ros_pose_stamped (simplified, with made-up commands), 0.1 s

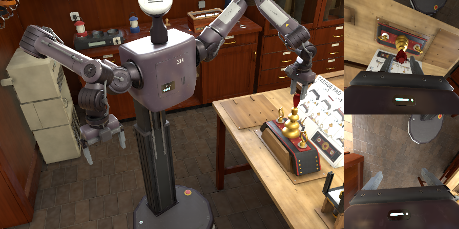R 284 -394 408, 0 0 -100, 0 100 0, 110. L 413 470 334, 1 0 -100, -98 17 0, 46. Base. Camera 1049 -622 1061, -69 45 -57, 59 81 -7
right_pose: {position: {x: 0.2840, y: -0.3939, z: 0.4077}, orientation: {x: 0.000, y: -1.000, z: -0.001, w: 0.001}}
right_gripper: {position: 0.1100}
left_pose: {position: {x: 0.4127, y: 0.4700, z: 0.3341}, orientation: {x: -0.643, y: 0.766, z: -0.001, w: 0.003}}
left_gripper: {position: 0.0461}
base: {forward: 0.0000, left: 0.0000, turn_left: 0.000}

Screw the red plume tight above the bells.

right_pose: {position: {x: 0.2841, y: -0.3940, z: 0.4077}, orientation: {x: 0.000, y: -1.000, z: -0.001, w: 0.001}}
left_pose: {position: {x: 0.4100, y: 0.4717, z: 0.3615}, orientation: {x: -0.646, y: 0.763, z: 0.000, w: 0.002}}
base: {forward: -0.0001, left: 0.0001, turn_left: 0.000}
